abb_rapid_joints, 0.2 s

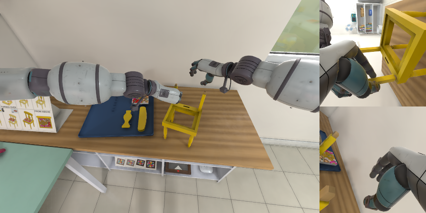R joints 103 55 -93 105 49 -21 20, 815 -135 276, 50 16 -85, 53 72 44, 51, tips 21 22 154, 30 93 155, 6 94 154. L joints 104 48 -101 116 49 -16 -32, 707 -13 235, 78 -25 -58, 29 96 -2, 2, tips 23 -42 153, 24 -73 155, 9 -55 81. Torso joints 497. Base. Head 6 46. Camera 184 8 686, 69 7 -72, 10 -99 0
T_ROB_R: MoveAbsJ [103.1,55.0,-92.9,105.2,49.3,-20.9,19.9], vmax, fine, tool0;
T_ROB_R: g_MoveTo 50.5;
T_ROB_R: Set_thumb [20.9,22.4,153.6];
T_ROB_R: Set_index [30.1,93.0,154.9];
T_ROB_R: Set_middle [5.7,93.7,154.2];
T_ROB_L: MoveAbsJ [104.4,47.5,-101.4,115.5,48.6,-16.5,-32.2], vmax, fine, tool0;
T_ROB_L: g_MoveTo 2.2;
T_ROB_L: Set_thumb [23.4,-41.5,153.3];
T_ROB_L: Set_index [24.3,-72.9,155.1];
T_ROB_L: Set_middle [8.9,-55.4,81.1];
Set_torso [497.5];
Set_base [0.0,0.0,0.0];
Set_head [6.0,46.0];

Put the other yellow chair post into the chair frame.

T_ROB_R: g_MoveTo 50.9;
T_ROB_R: Set_thumb [21.0,23.0,153.1];
T_ROB_R: Set_index [30.1,93.5,154.8];
T_ROB_R: Set_middle [5.5,94.0,153.9];
T_ROB_L: MoveAbsJ [104.1,47.5,-101.5,115.3,48.5,-15.8,-32.5], vmax, fine, tool0;
T_ROB_L: g_MoveTo 0.4;
T_ROB_L: Set_thumb [24.4,-46.8,152.3];
T_ROB_L: Set_index [24.4,-68.0,153.5];
T_ROB_L: Set_middle [8.9,-55.4,81.3];
